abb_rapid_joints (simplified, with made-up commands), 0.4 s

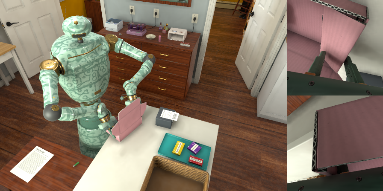R joints 84 34 -117 113 47 -80 126, 492 -138 26, 60 1 -80, -2 100 -1, 9. L joints 77 31 -95 109 65 -79 115, 493 59 67, 44 -20 -88, -3 97 -24, 45. Torso joints 327. Base. Camera 1188 -603 1088, -52 55 -66, 73 68 -1
T_ROB_R: MoveAbsJ [83.8,33.5,-116.6,112.5,46.5,-80.3,126.1], v10, fine, tool0;
T_ROB_R: g_MoveTo 9.4;
T_ROB_L: MoveAbsJ [77.0,30.6,-95.5,108.9,64.5,-78.5,115.3], v10, fine, tool0;
T_ROB_L: g_MoveTo 44.8;
Set_torso [327.0];
Set_base [0.0,0.0,0.0];

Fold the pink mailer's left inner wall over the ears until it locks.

T_ROB_R: MoveAbsJ [83.5,33.5,-116.6,112.6,45.7,-80.5,126.5], v10, fine, tool0;
T_ROB_R: g_MoveTo 8.1;
T_ROB_L: MoveAbsJ [76.0,23.7,-101.6,107.8,58.7,-96.2,127.1], v80, fine, tool0;
T_ROB_L: g_MoveTo 35.1;
Set_base [-0.1,0.0,0.0];
